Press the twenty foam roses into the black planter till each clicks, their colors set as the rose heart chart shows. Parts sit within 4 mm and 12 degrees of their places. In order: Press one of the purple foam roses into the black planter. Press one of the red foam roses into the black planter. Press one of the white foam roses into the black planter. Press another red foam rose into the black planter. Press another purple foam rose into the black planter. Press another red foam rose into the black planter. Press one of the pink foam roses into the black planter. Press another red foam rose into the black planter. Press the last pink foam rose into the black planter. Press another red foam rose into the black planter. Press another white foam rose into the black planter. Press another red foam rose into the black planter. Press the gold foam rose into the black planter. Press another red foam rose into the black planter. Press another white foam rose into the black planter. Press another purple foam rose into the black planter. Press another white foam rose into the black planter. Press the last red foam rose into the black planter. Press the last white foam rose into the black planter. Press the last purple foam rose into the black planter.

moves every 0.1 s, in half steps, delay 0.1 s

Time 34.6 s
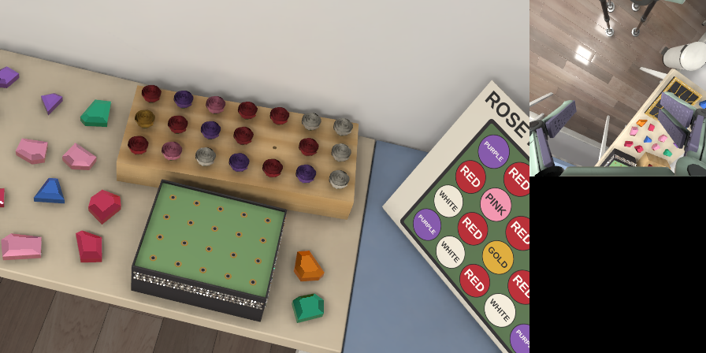C553 R371728384500600500465500594120e322711445

hold
B501499500
B502497502
B505495503
B508492505
B510488506
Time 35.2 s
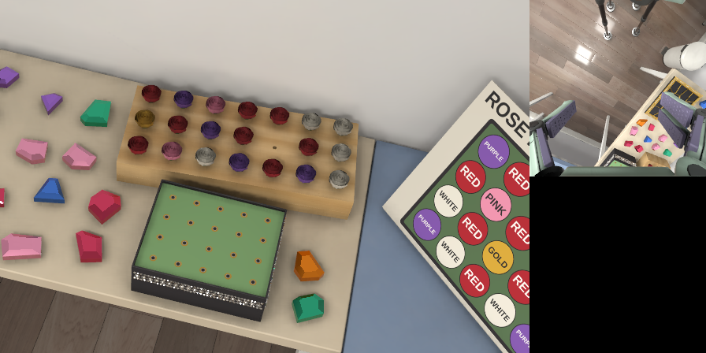C553 R372728384500600500465500594120e323711445

B512485508
B515483510
B518481512
B520478513
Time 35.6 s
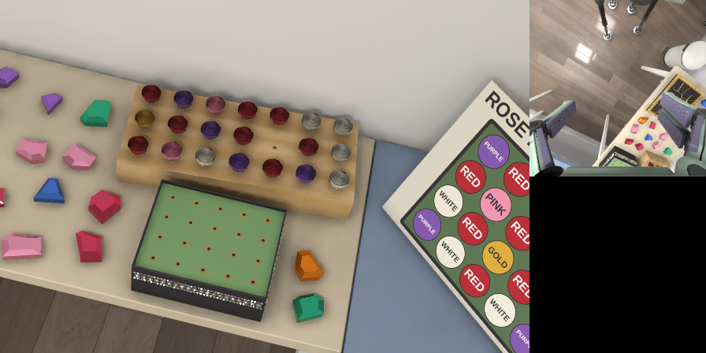C553 R378728383500600500463500593120e327711443

B522475514
B524472515
B526470517
B528469518
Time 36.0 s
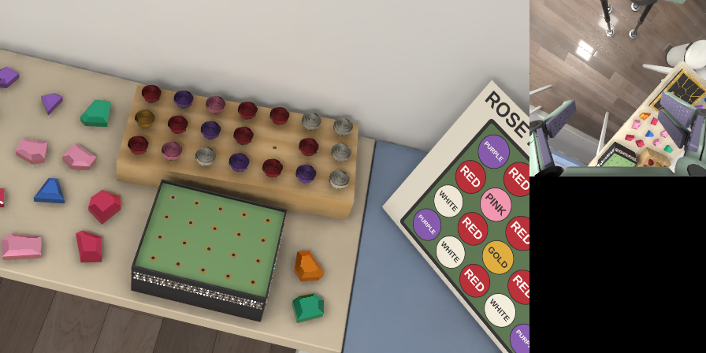C553 R389728382500600500459500591120e336712440

B530467519
B533464521
B534462522
B535461523
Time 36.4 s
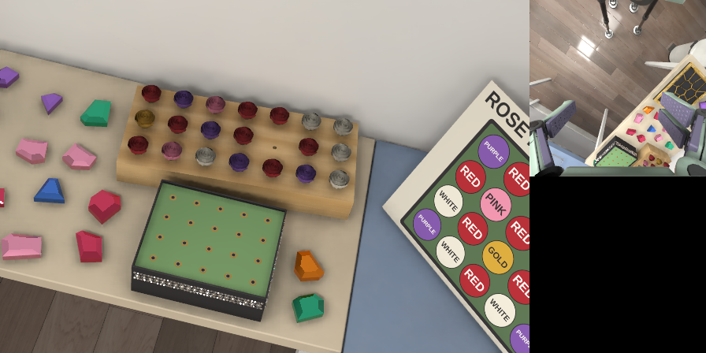C553 R403728381500600500454500589120e347712436

B537459524
B539458524
B539457524
B540456525
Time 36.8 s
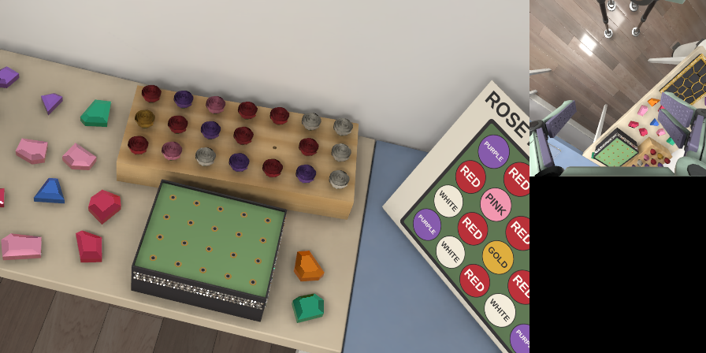C553 R422728381500600500448500585120e362712432

B541454527
B542454527
B542454527
B543453527
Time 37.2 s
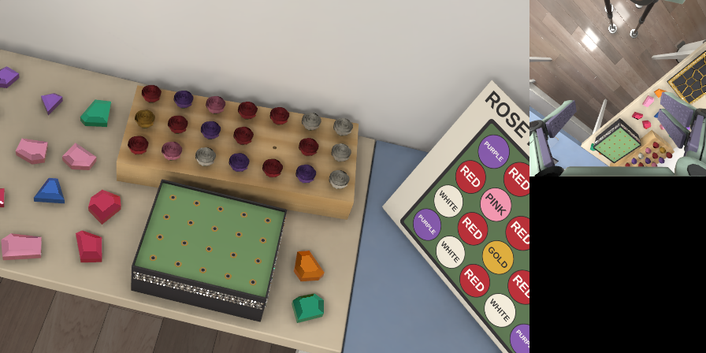C553 R442728383500600500442500581120e378712429

B543453527
B542453527
B542453527
B543453527
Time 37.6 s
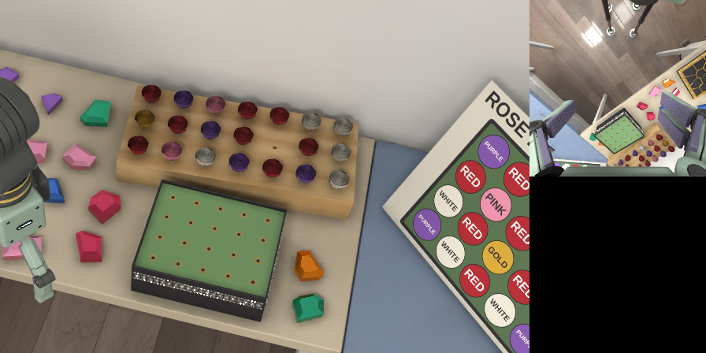C553 R462728386500600500436500577120e396712428

B543453527
B542455526
B540456526
B540456526
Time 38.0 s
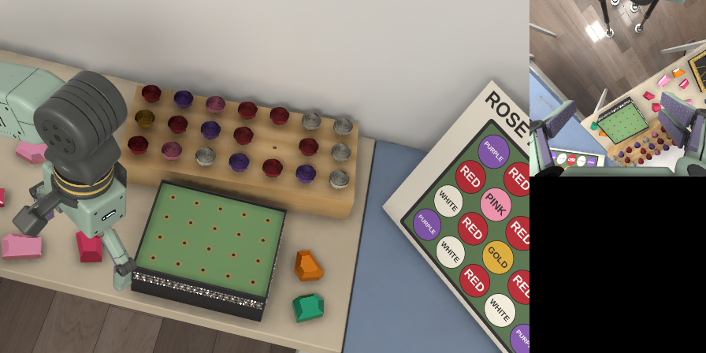C553 R483728391500600500430500571120e413712427

B539456525
B538458524
B536461523
B534462522
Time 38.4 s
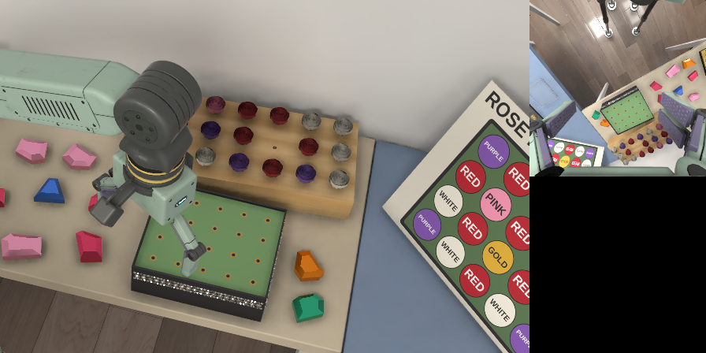C553 R501728396500600500425500566120e429712428

B533463521
B531465520
B530467519
B528469518
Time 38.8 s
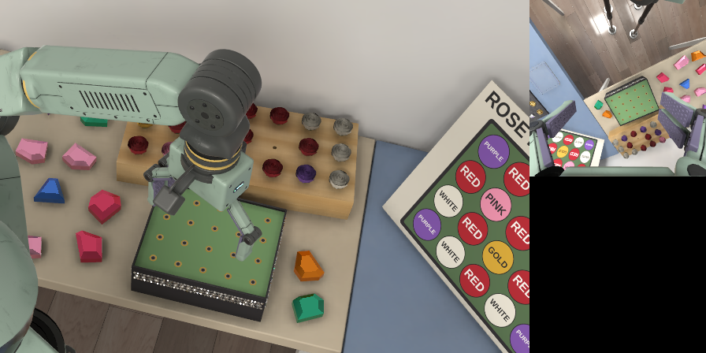C553 R516728402500600500421500561120e442711429

B526471517
B523474515
B521477513
B518479512
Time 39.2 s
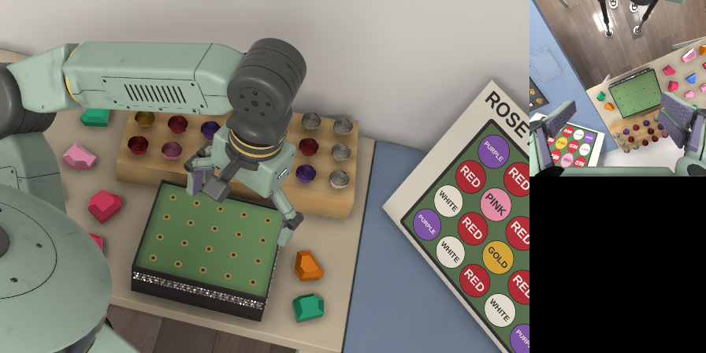C553 R528728408500600500418500558120e453711431

B516482510
B514484509
B511487507
B508490506
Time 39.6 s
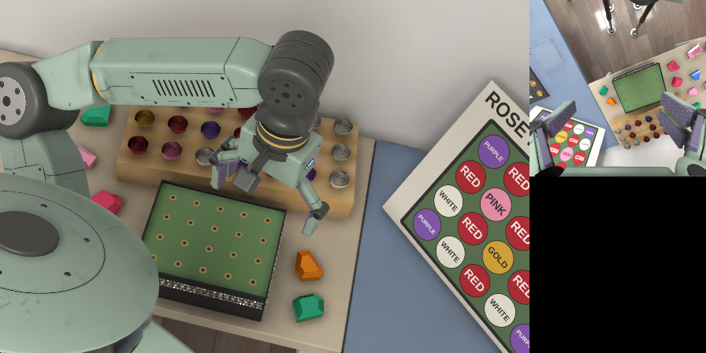C553 R536728412500600500417500555120e460711433

B506493504
B504496502
hold
hold
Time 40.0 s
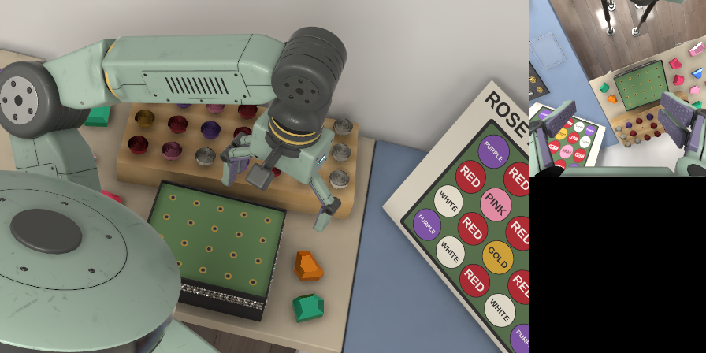C553 R539728413500600500416500554120e462711433

hold
hold
hold
R505504512500490500460
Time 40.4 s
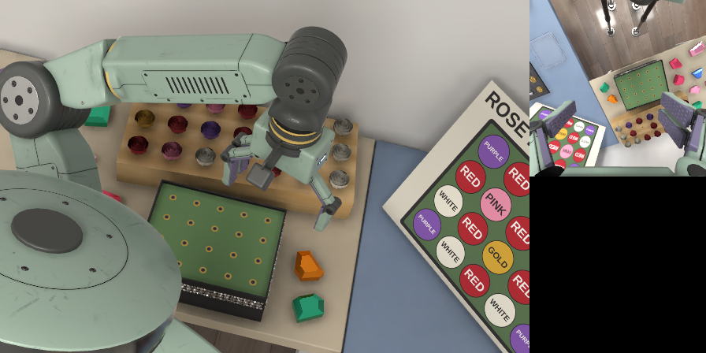C553 R539728413500600500416500554120e462711433

R509510524500480500460
R517518542500470500460
R523524555500464500460
R528530567500460500460e500494496
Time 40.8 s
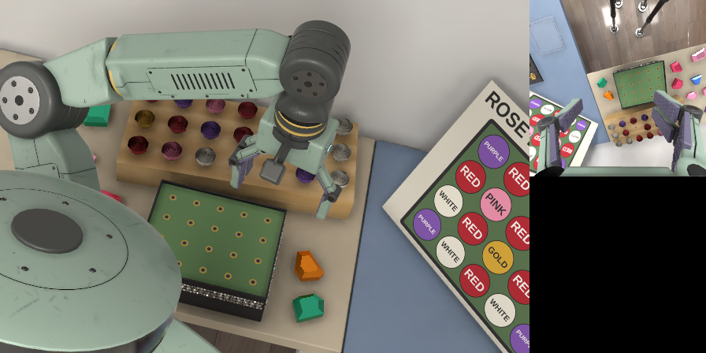C553 R541731420500600500408500540101e462711433

R529536573500460500460e509510512
R532542576501460498460e519528527
R534550577501460498464e519528527
R531554574503460499500
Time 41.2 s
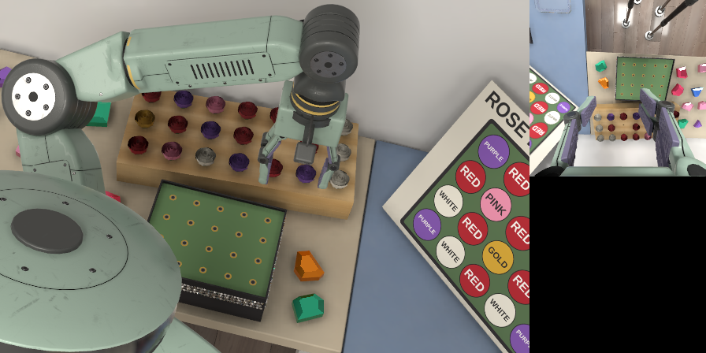C553 R547739435500600499401500512064e464713435

R529556570503460499500
R528560567501460498500e520538530
R528566567501458498500e522546534
R527570562501460498500
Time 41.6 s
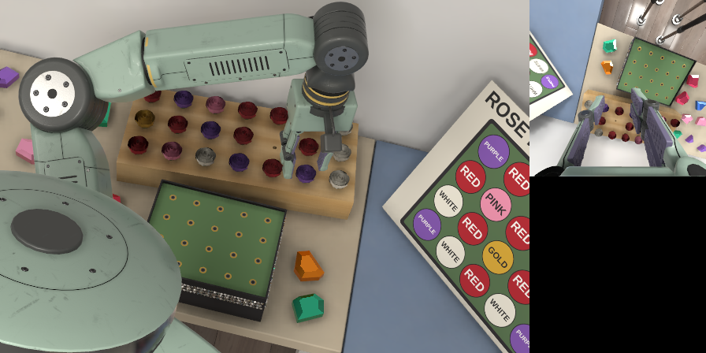C553 R553751449500600499401500484042e468718440

R523570555503460499500
R520566546503460499500
R516558537500462500500
R511544525500470500500
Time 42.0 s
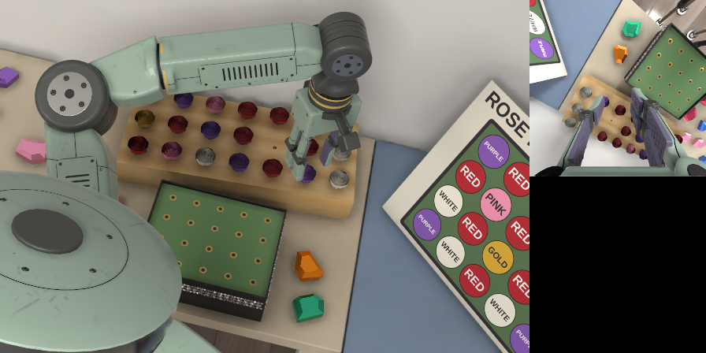C553 R558765460499600500410499456042e471724444

R507528516501480498500
R505514507501490498500
R501504503
hold
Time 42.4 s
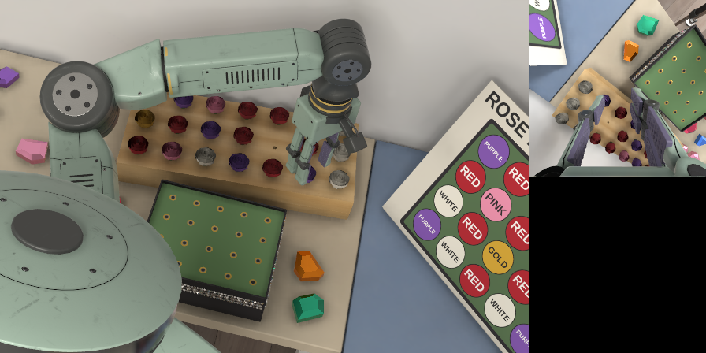C553 R559770463500600499416500445042e472726445

hold
hold
R501504510502498501500
R504510521502496501500
R507518532500496500500
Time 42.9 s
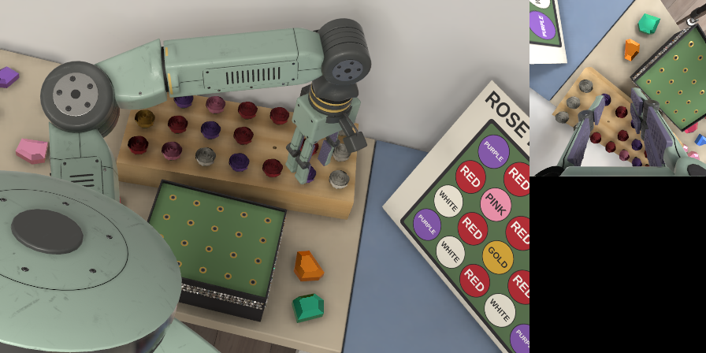C553 R559770464500600500417500444042e472726445

R506526541500494500500
R505536542500492500500
R506544538500492500500
R506546529501494498500
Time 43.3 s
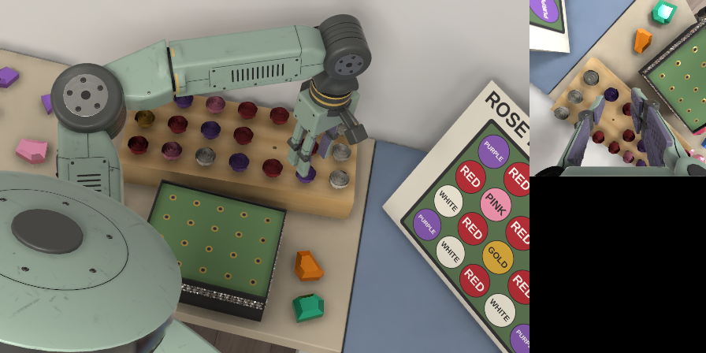C553 R560776472499600499420499441042e475729447

R503546518501494498500
R501536510
R500526504500496500500
R500514500
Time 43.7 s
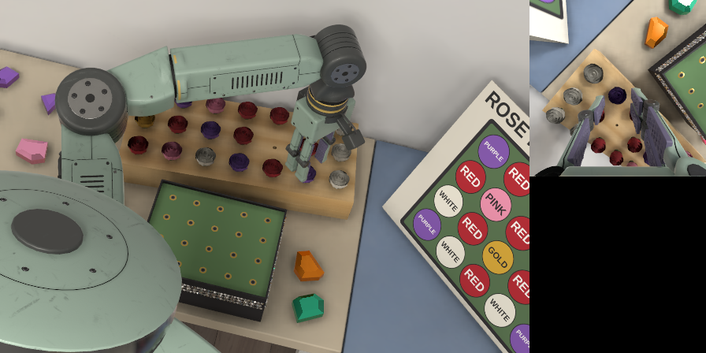C553 R561785476500600500422500438042e475734449

R500504500
hold
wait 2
R500516500
R501530498
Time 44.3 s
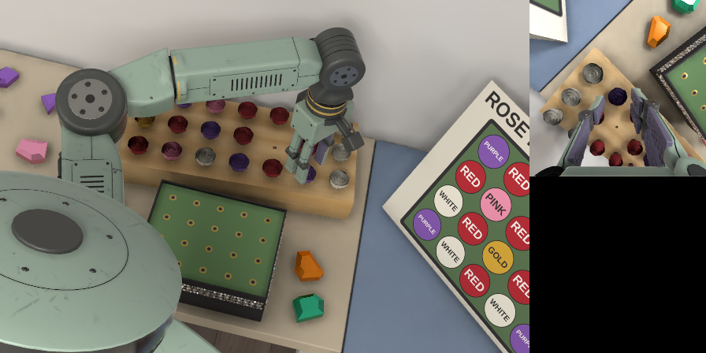C553 R561786476500600500422500437042e475734449

R500534500
R500526500502500501481
R500516500
hold
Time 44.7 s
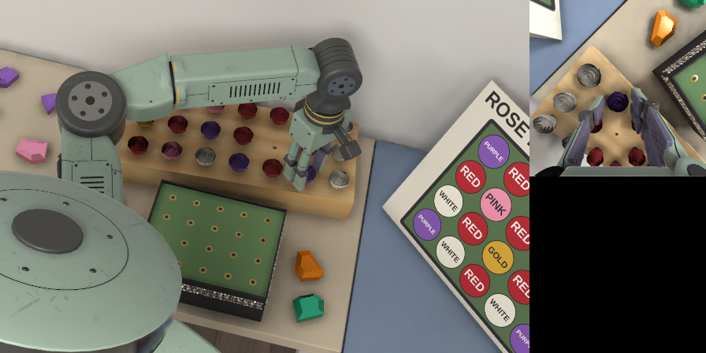C553 R561792476500600500422500437042e475737450

R500502500
hold
hold
hold
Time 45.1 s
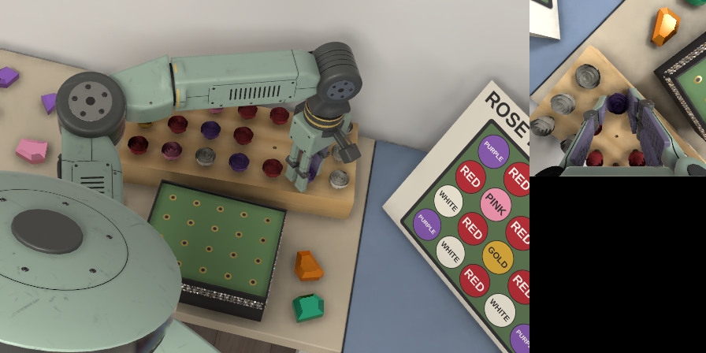C553 R561793476500600500422500437032e475737450

R500498500
R500490500
R500464500
R499440497
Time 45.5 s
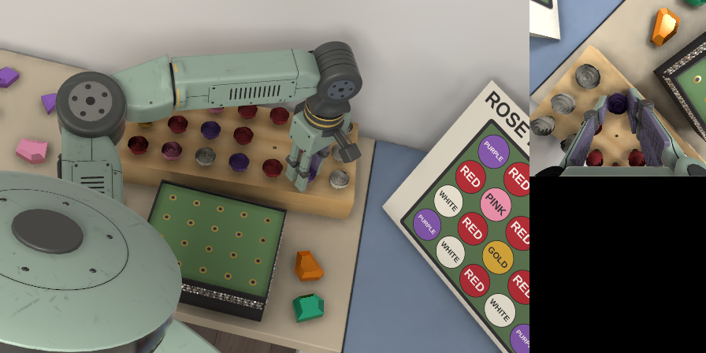C553 R561792476500600500422500437031e475737450

R494428487500502500500
R483430474500504500500
R467446453500506500500
R457466435498506499500
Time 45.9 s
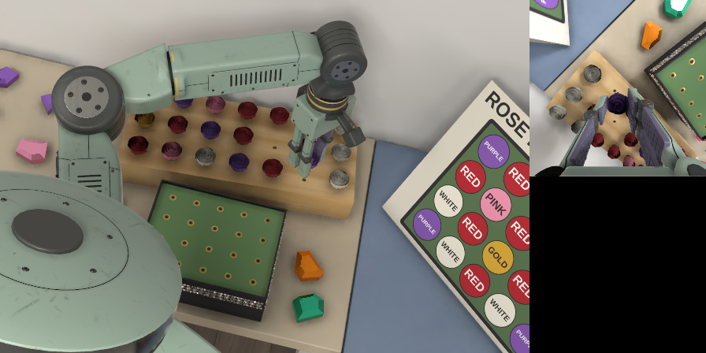C553 R559779473500600501421500438031e474731447

R450484422497506501500e441480475
R450498422497506501500
R455510430499506502500
R462520441
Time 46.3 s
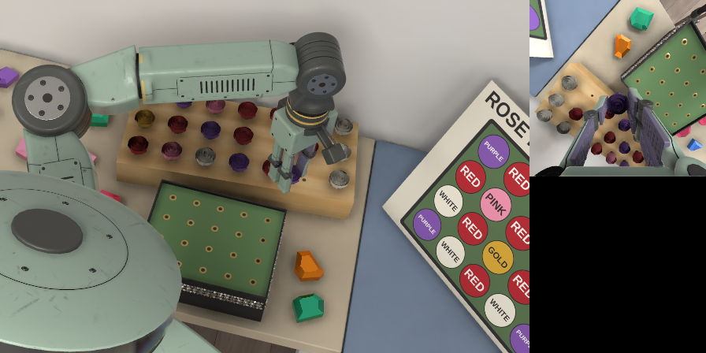C553 R550774458500600501419501442031e462726442

R477526464497504501500
R492526486
R498518499
hold
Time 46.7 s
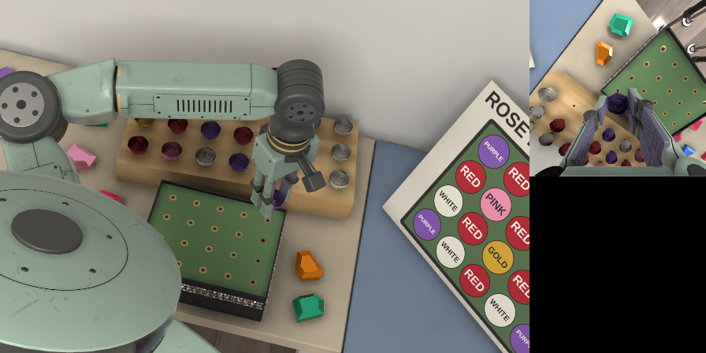C553 R545779450500600500417500444031e455728441

R500500500
hold
hold
R500504500
R499510502
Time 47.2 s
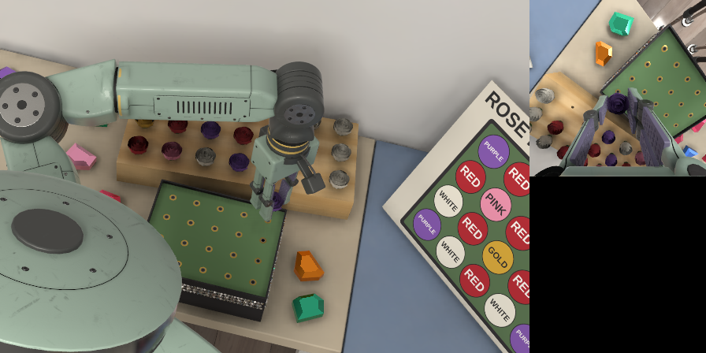C553 R545780450500600500417500444031e455729441

R499520502
R500526500
R500530500
R500534500
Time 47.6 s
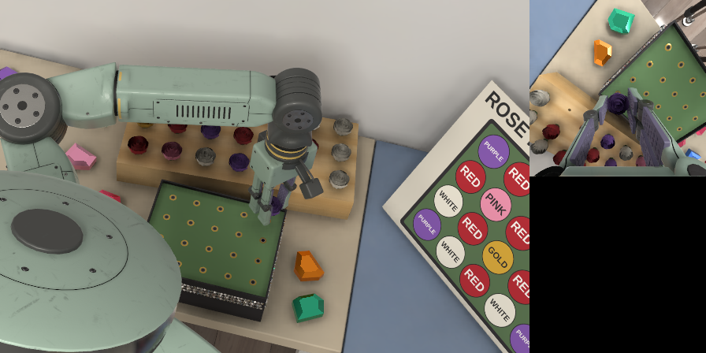C553 R545784450500600500417500444031e455730441

R500530500
R500524500
R500514500
hold
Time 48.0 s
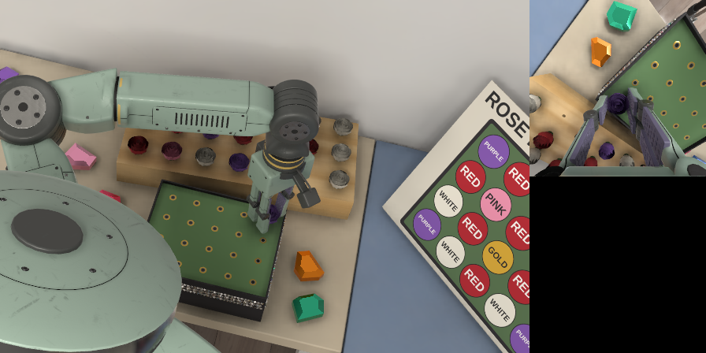C553 R545789450500600500417500444031e455732442

hold
R500506500500500500514
R500504500500500500511
hold
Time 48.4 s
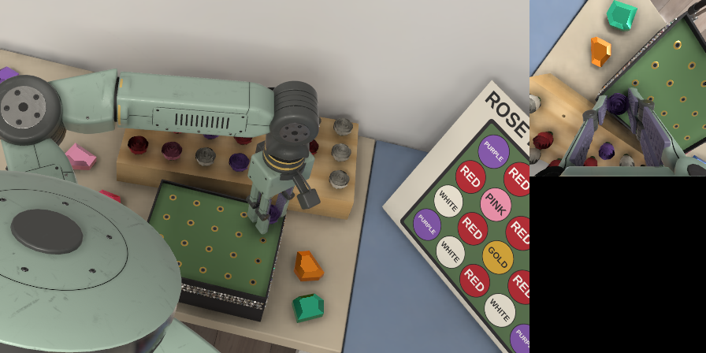C553 R545789450500600500417500444035e455732442

R502498501
hold
R500492500
R500476500
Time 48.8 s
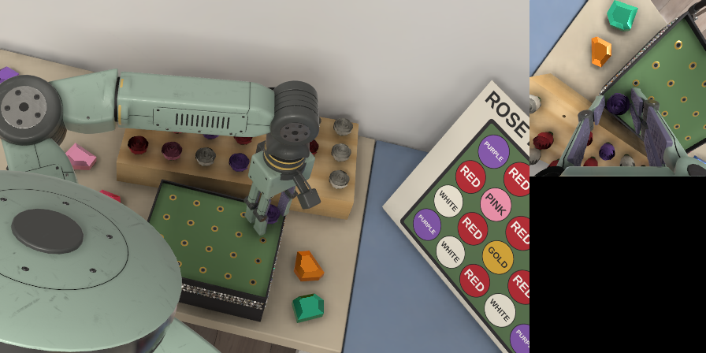C553 R545789450500600500417500444042e455733442

R500456504
R501448519500498500500
R501452538500496500500
R505470559500494500500
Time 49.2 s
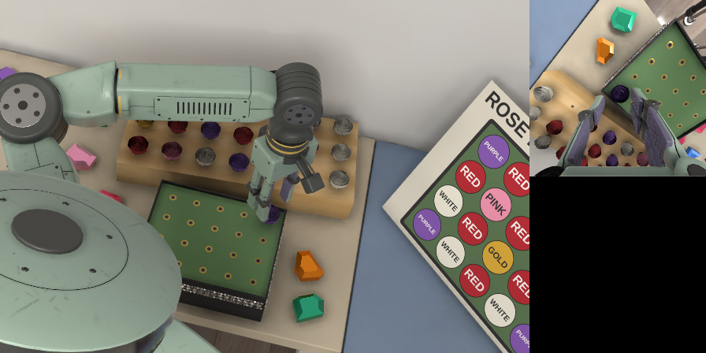C553 R545780453500600500418500443042e455730441

R508484574500494500500
R506500582500494500500
R506510582500494500500
R504528569502494501500
